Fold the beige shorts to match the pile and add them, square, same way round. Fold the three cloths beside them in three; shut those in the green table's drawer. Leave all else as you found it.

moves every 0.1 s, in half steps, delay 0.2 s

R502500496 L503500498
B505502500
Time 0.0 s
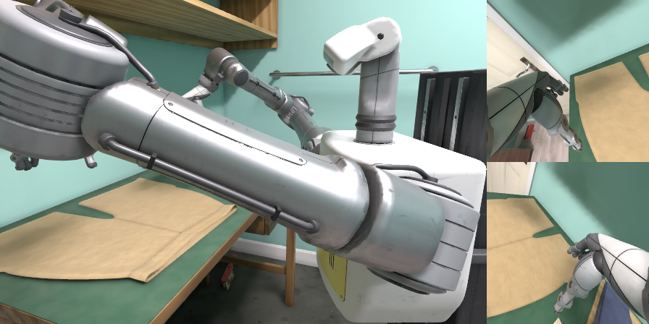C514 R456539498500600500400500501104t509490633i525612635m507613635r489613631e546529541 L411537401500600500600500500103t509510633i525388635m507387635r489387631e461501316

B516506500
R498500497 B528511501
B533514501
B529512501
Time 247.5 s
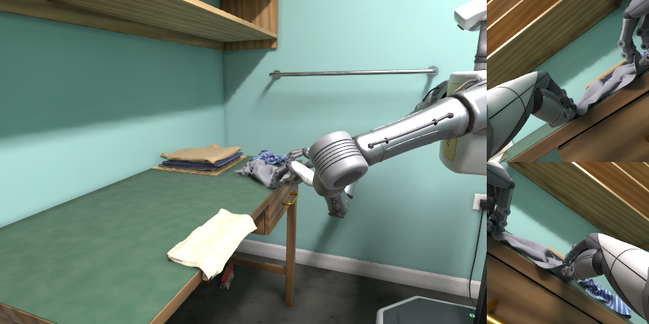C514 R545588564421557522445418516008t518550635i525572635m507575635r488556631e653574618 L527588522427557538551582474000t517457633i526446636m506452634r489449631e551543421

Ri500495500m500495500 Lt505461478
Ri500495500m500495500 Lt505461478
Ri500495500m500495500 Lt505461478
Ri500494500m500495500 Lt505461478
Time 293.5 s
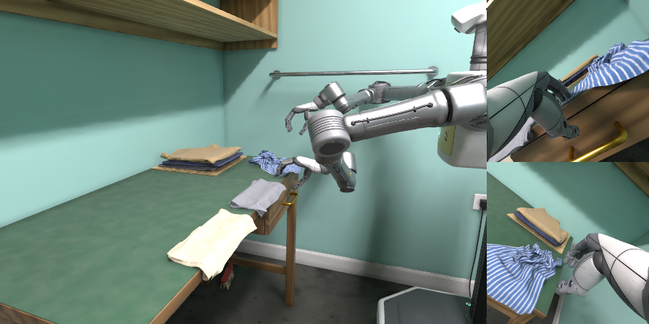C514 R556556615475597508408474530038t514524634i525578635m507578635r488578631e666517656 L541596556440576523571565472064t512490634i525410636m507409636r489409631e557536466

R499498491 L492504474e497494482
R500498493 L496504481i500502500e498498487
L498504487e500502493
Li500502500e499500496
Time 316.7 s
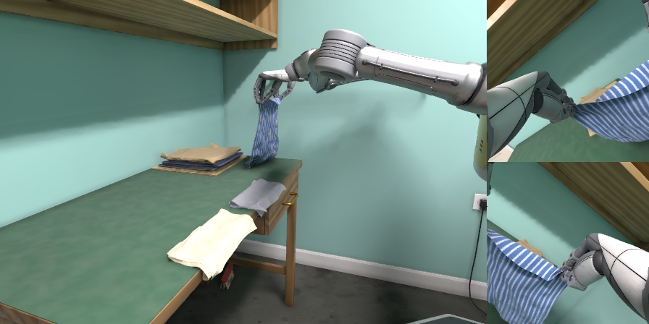C514 R534517611456589515416454530000t517540633i525551635m505552636r488552632e667490606 L514517560458589518582546465000t518455635i526444636m507449635r489449631e557487451

R482432505499500496500t505540478 L482432503500500497500t506456474e517474517
R481430504t505540478 L481434501500500497500t506456474e519472516
R483434500500500497500t505540478 L484436502499500498500t506456474
R486442500500500497500t505540478 L487442502499500498500t506456474
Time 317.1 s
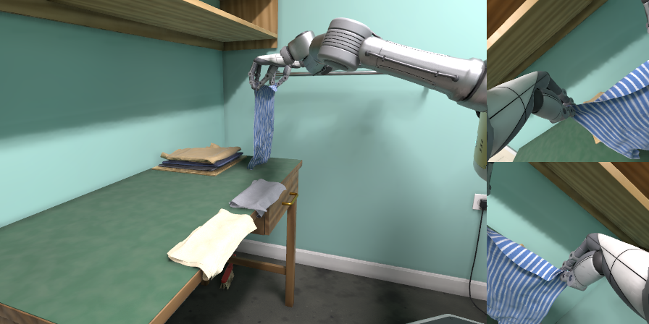C514 R530504613458590514415456530000t517540633i525551635m505552636r488552632e662481601 L510504561459590518583544465000t518455635i526444636m507449635r489449631e560480453

R488452501t505540478 L490454502499500498500t506456474
R493462500t505540478 L490464500t506456474
R496474498t505540478 L494474499t506456474
Rt505540478 Lt506456474
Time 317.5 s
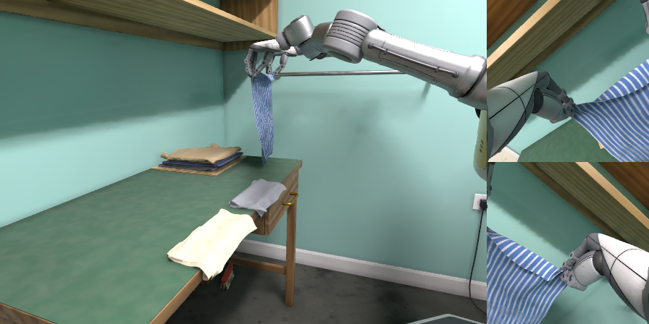C514 R527493614460591514414458530000t517540633i525551635m505552636r488552632e657476596 L507493562461591517583542464000t518455635i526444636m507449635r489449631e564475456

Rt505540478 Lt506456474
Rt505540478 Lt506456474
Rt505540478 Lt506456474
Rt505540478 Lt506456474
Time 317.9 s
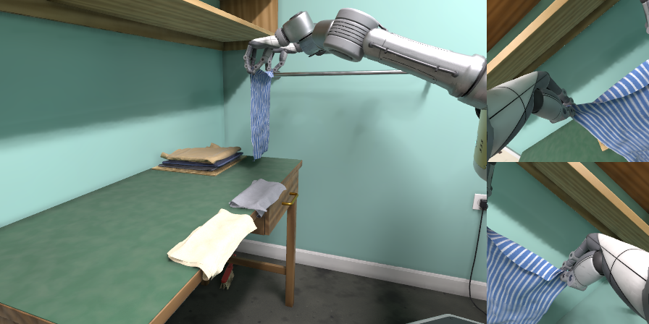C514 R526491614460590514415457530000t517540633i525551635m505552636r488552632e656474595 L506491562461590517583543464000t518455635i526444636m507449635r489449631e565474458

Rt505540478 L501498494t506456474
Rt505540478 Lt506456474
Rt505540478 L501498494t506456474
Rt505540478 Lt506456474
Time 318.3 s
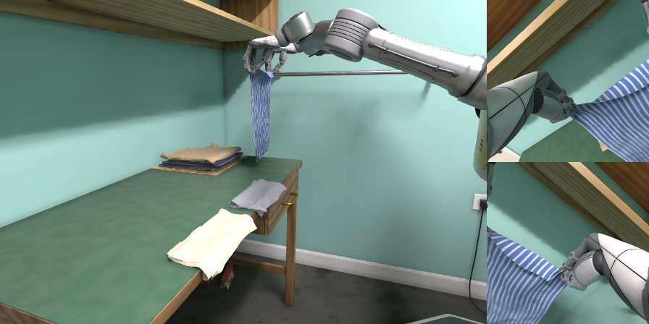C514 R526491614460590514415457530000t517540633i525551635m505552636r488552632e656475595 L506491562461590517583543464000t518455635i526444636m507449635r489449631e565474457

R502498496499500498500t505540478 Lt506456474
Rt505540478 Lt506456474
Rt505540478 Lt506456474
Rt505540478 Lt506456474
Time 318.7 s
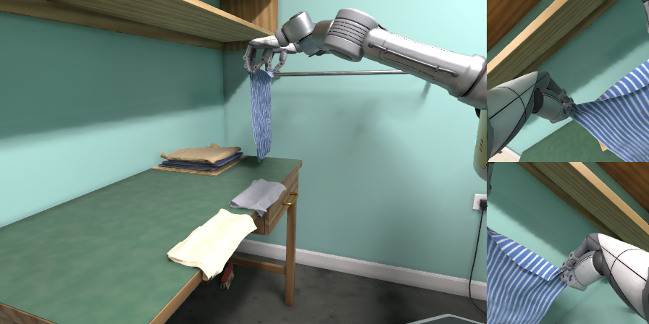C514 R526491614460591514414458530000t517540633i525551635m505552636r488552632e656474595 L506491562461590517583543464000t518455635i526444636m507449635r489449631e565474457

Rt505540478 Lt506456474
Rt505540478 Lt506456474
Rt505540478 Lt506456474
Rt505540478 Lt506456474
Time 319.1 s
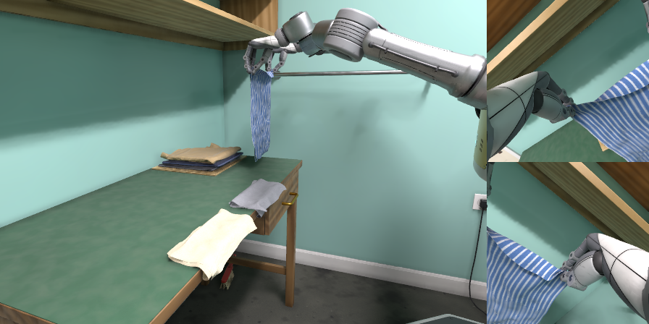C514 R526491614460591514414458530000t517540633i525551635m505552636r488552632e656474595 L506491562461590517583543464000t518455635i526444636m507449635r489449631e565474457

Rt505540478 Lt506456474
Rt505540478 Lt506456474
Rt505540478 Lt506456474
Rt505540478 Lt506456474
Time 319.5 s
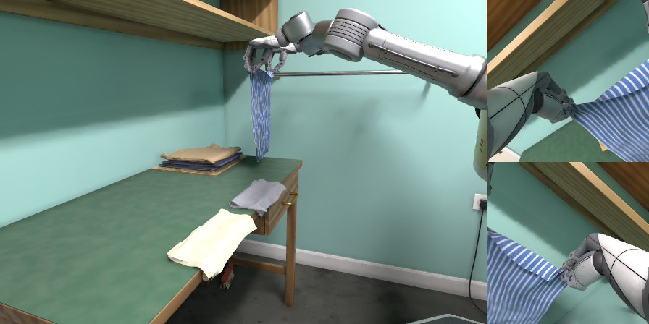C514 R526491614460591514414458530000t517540633i525551635m505552636r488552632e656474595 L506491562461590517583543464000t518455635i526444636m507449635r489449631e565474457

Rt505540478 Lt506456474
Rt505540478 Lt506456474
Rt505540478 Lt506456474
Rt505540478 Lt506456474
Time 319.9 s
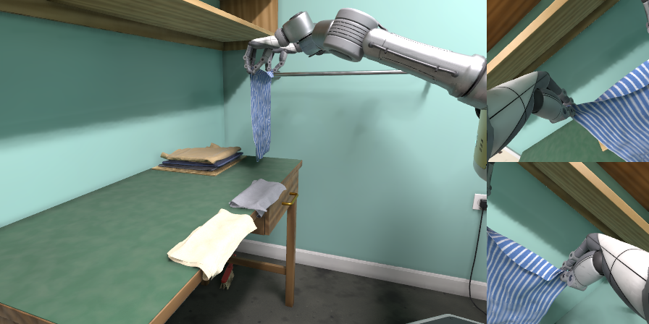C514 R526491614460591514414458530000t517540633i525551635m505552636r488552632e656474595 L506491562461590517583543464000t518455635i526444636m507449635r489449631e565474457

Rt505540478 Lt506456474
Rt505540478 Lt506456474
R501492494t505540478 Lt506456474
R501484494t505540478 L503498493t506456474
R503472490t505540478 L504498492t506456474
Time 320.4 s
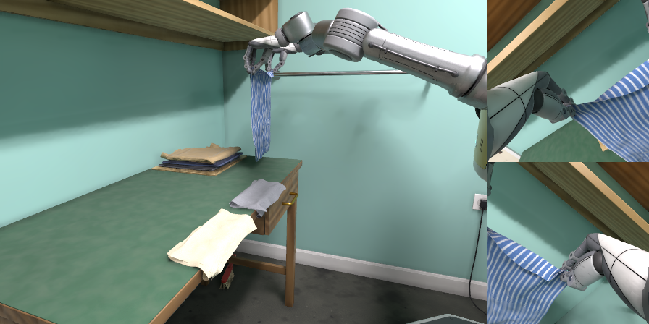C514 R526491614460591514414458530000t517540633i525551635m505552636r488552632e656474595 L506491562461590517583543464000t518455635i526444636m507449635r489449631e565474457

R504462488t505540478e488482484 L506498491t506456474
R504456485t505540478 L506498491t506456474
R505454482t505540478 L508498490t506456474
R505458482t505540478 L506498488t506456474
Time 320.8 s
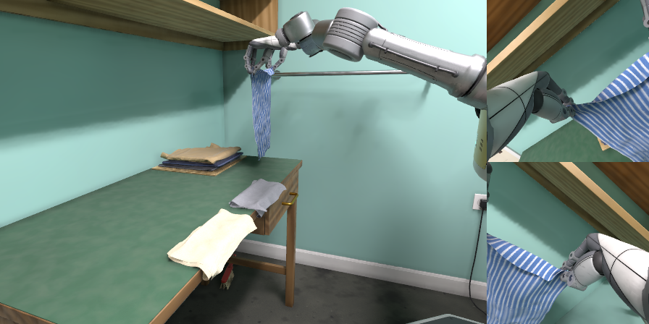C514 R526487613460591513414458530000t517540633i525551635m505552636r488552632e656472593 L507491562461590517583543464000t518455635i526444636m507449635r489449631e565474456

R505464487t505540478 L506500488t506456474
R505484489t505540478 L505500489t506456474
R504512492t505540478 L503498493t506456474
R504534499t505540478 L501498494499500498500t506456474
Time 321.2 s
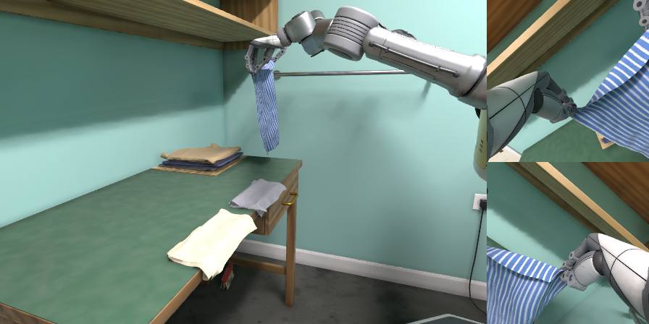C514 R527479610460591514414458530000t517540633i525551635m505552636r488552632e655468591 L508491560460590517583543465000t518455635i526444636m507449635r489449631e564474455

R504540502t505540478 L499498496t506456474
R503540500t505540478 Lt506456474
R503534500t505540478 Lt506456474
R504528499t505540478e499512506 Lt506456474
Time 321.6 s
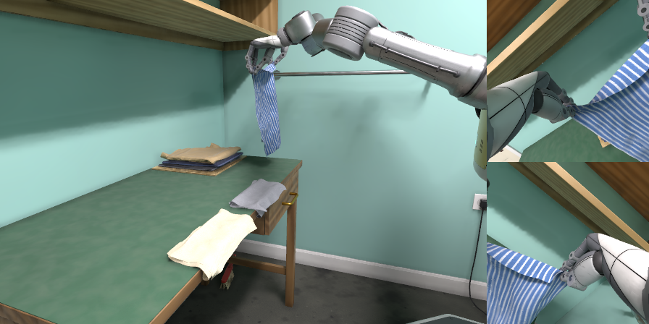C514 R527484610460591514414458530000t517540633i525551635m505552636r488552632e656470593 L508491559461591516583542464000t518455635i526444636m507449635r489449631e564474454

R504520499t505540478 Lt506456474
R502512496t505540478 Lt506456474
Rt505540478 Lt506456474
Rt505540478 Lt506456474
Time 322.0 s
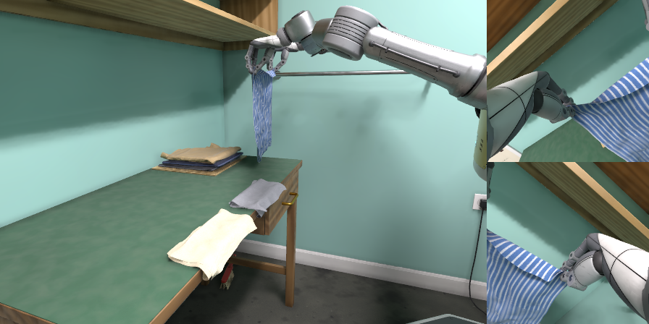C514 R528490611460591514414458530000t517540633i525551635m505552636r488552632e658473595 L508491559461591516583542464000t518455635i526444636m507449635r489449631e564474454

Rt505540478 Lt506456474
Rt505540478 Lt506456474
Rt505540478 Lt506456474
Rt505540478 Lt506456474
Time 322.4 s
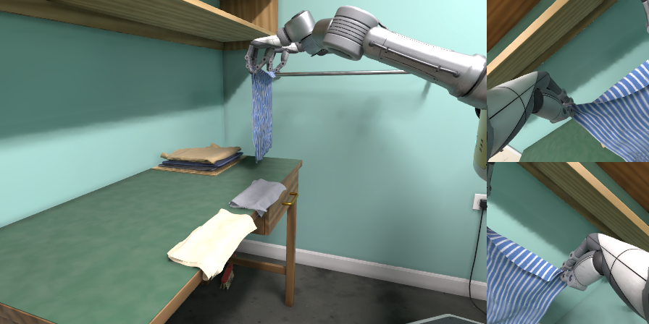C514 R528491611460591514414458530000t517540633i525551635m505552636r488552632e658473595 L508491559461591516583542464000t518455635i526444636m507449635r489449631e564474454

Rt505540478 Lt506456474
Rt505540478 Lt506456474
Rt505540478 Lt506456474
Rt505540478 Lt506456474
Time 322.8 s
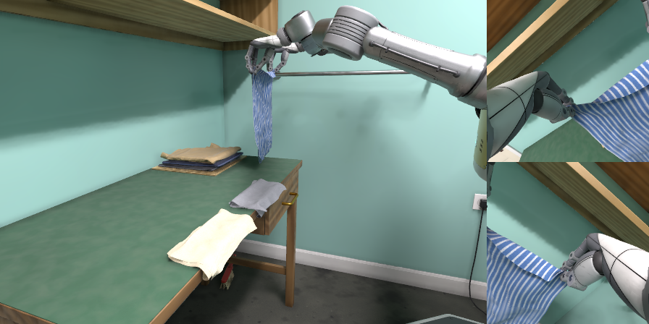C514 R528491611460591514414458530000t517540633i525551635m505552636r488552632e658473595 L508491559461591516583542464000t518455635i526444636m507449635r489449631e564474454

Rt505540478 Lt506456474
Rt505540478 Lt506456474
Rt505540478 Lt506456474
Rt505540478 Lt506456474
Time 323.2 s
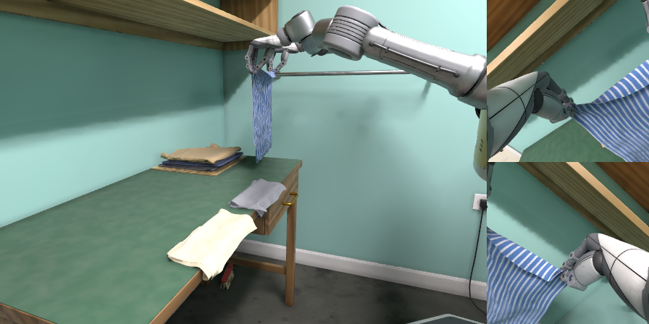C514 R528491611460591514414458530000t517540633i525551635m505552636r488552632e658473595 L508491559461591516583542464000t518455635i526444636m507449635r489449631e564474454

Rt505540478 Lt506456474
Rt505540478 Lt506456474
Rt505540478 Lt506456474
Rt505540478 Lt506456474
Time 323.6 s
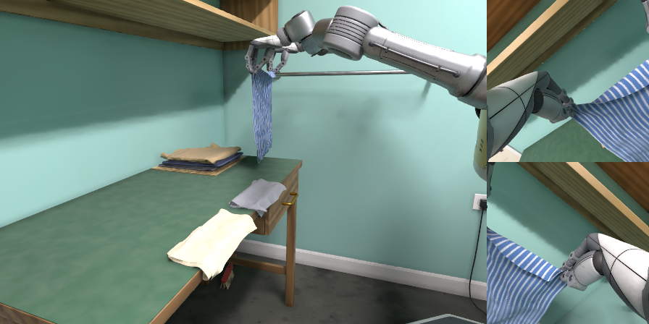C514 R528491611460591514414458530000t517540633i525551635m505552636r488552632e658473595 L508491559461591516583542464000t518455635i526444636m507449635r489449631e564474454

Rt505540478 Lt506456474
R500502493t505540478 L500498493t506456474
R499506488t505540478 L496498488t506456474
R496514481t505540478 L492500481t506456474
R496520476t505540478 L491504477t506456474e492502486
R500526476t505540478 L495508479t506456474e494502487
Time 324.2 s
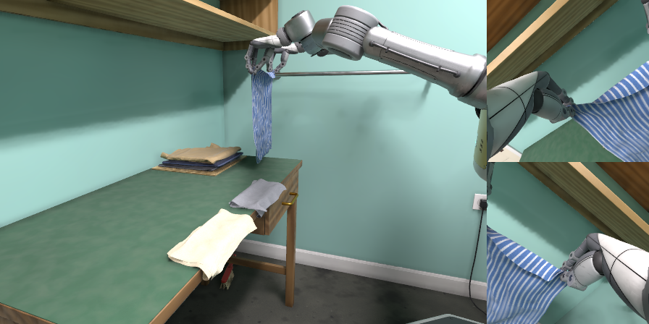C514 R527492610460591514414458530000t517540633i525551635m505552636r488552632e658473595 L507491558461591516583542464000t518455635i526444636m507449635r489449631e563474453

R507528483t505540478 L504510485t506456474
R518526487t505540478 L515514490t506456474
R524522488499500498500t505540478 L524516488500500497500t506456474
R528516488t505540478 L528518485t506456474
